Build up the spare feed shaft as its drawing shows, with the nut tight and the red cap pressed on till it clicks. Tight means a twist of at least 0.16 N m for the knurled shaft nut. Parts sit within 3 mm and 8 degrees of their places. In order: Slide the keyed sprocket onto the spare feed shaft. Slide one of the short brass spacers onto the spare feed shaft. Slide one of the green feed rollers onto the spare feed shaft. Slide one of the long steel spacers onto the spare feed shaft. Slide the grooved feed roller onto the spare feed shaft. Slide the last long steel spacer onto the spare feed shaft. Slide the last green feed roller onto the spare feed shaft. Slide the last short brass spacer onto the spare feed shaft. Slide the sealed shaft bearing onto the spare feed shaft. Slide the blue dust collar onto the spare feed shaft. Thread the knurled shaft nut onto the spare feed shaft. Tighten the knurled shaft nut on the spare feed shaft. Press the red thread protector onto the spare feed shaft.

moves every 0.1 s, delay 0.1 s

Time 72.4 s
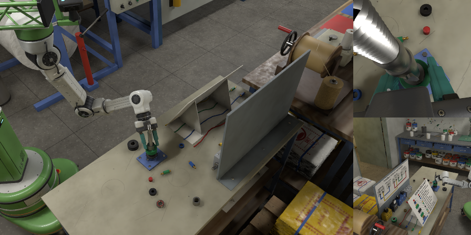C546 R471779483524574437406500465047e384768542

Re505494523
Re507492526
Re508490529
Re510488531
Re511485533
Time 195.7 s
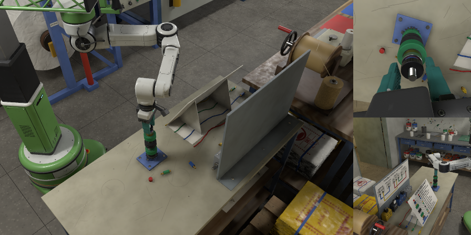C546 R469749485500600500514500599042e489680565

R500500500500449500500e500499499
R500500501500448500500
R499499500500449500500
R500499500500449500500e500502500
R500500500500449500500
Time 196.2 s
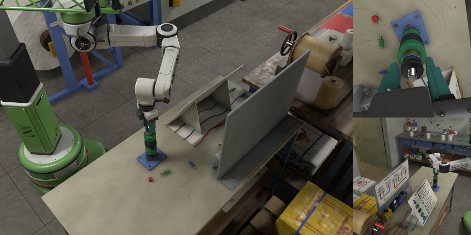C546 R469749485500600500430500572042e488681565

R500500500500449500500e500498499
R499500500500449500500
R500499500500449500500
R500499500500449500500e500503501
R500500500500448500500
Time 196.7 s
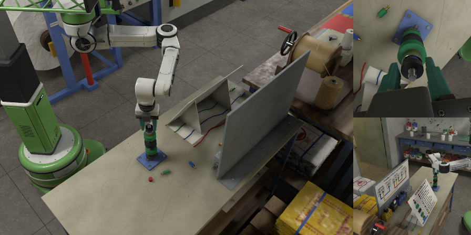C546 R469749485500600500401500488042e488682565

R499500500500452500460e500501500
R499500500500467500460
R500499500500484500460
hold
R500500500
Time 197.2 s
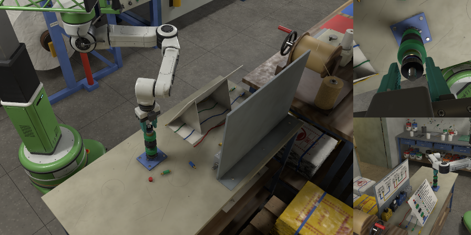C546 R469749485500600500418500442036e488683565

R500500500500500500464
hold
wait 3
R500500500500519500500
R500500500500535500500
R500500500500535500500e500497499
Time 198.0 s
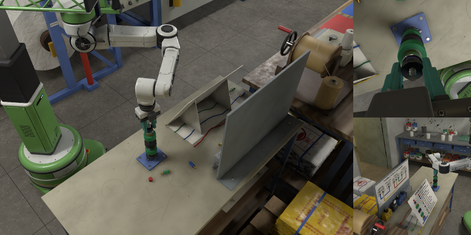C546 R469749485499600500410499457033e488683565

R500500501500526499500
R500500501500521500500
R500500501500519500500
R500500501500514500500
R500500500500498500500
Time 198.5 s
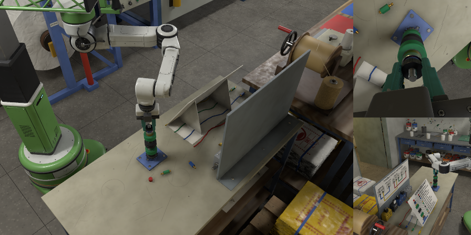C546 R469749485500600500400500498031e488682565

hold
hold
hold
hold
R500500500500503500500
R500500500500507500500
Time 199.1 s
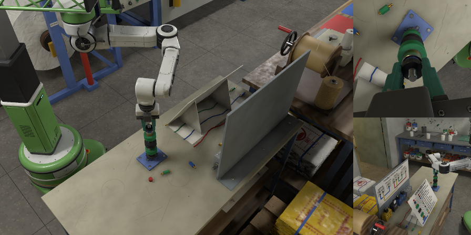C546 R469749485500600500400500496031e488683565

hold
hold
R500500500500502500500
hold
hold
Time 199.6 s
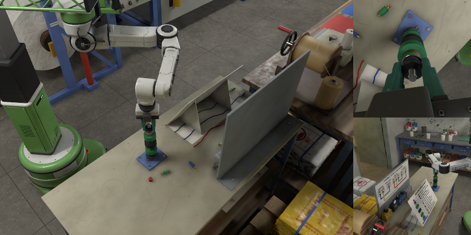C546 R469749485500600500400500501031e488683565

R500500500500501500517
hold
hold
hold
hold
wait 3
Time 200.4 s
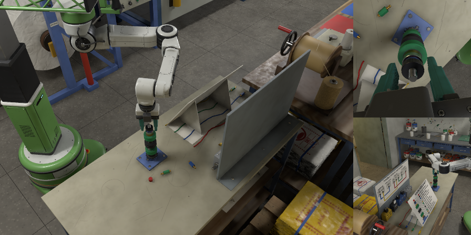C546 R469749485500600500400500502048e488683565

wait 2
Re501489499
Re500478496
Re499469494
Re498466493
Re497467492
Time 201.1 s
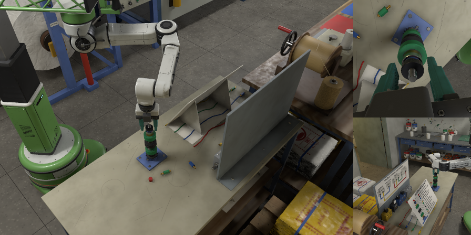C546 R469749485500600500400500502048e488672563

Re496467492
hold
R500499500
hold
Re499495498
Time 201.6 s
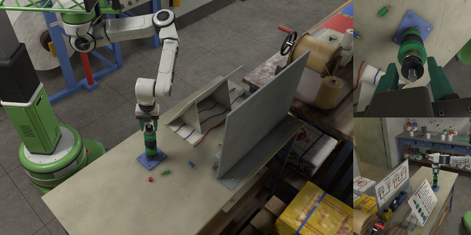C546 R469749485500600500400500502048e487663561

hold
hold
R500488501498496500500
R500476500496492499491
R499470496495488499500
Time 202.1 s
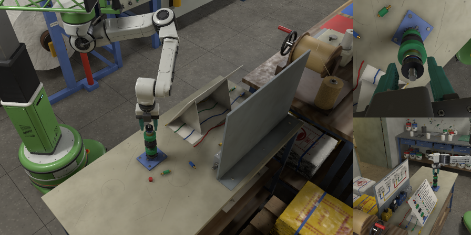C546 R469746485500600498400500498048e486660563

R498473490494485499500
R496482484493483498500
R493491479493483496500e497488486
R492498475493483496500e497490479
R492500475493482496500e497492477
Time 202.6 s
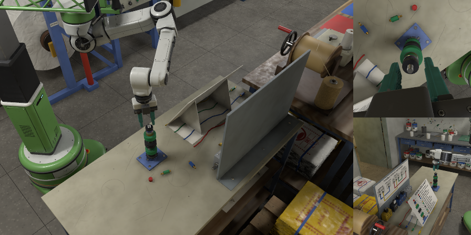C546 R467736478507599487404503471039e485653559

R492500476493482497500e497494476
R492500476493483497500
R493501476494483496500
R493503477494483496500e497504473
R493505478493482495500e499512474
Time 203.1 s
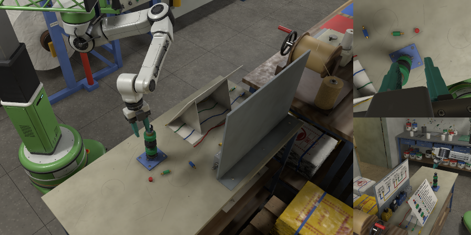C546 R464737465518596480419503442039e483652546

R494508480493482495500
R494512482494483495500
R495517485495483495500
R496524488495483494500
R496530491495483493500e492517466
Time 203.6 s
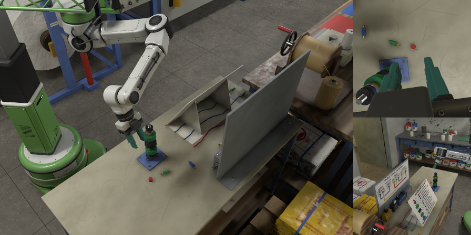C546 R461744456533592478441502419039e481658531

R497536495496483492500e491523465
R498541499497483492500e490528466
R499544500497483492500e488533466
R499544500496483492500e487536469
R498544501496483492500e486539471
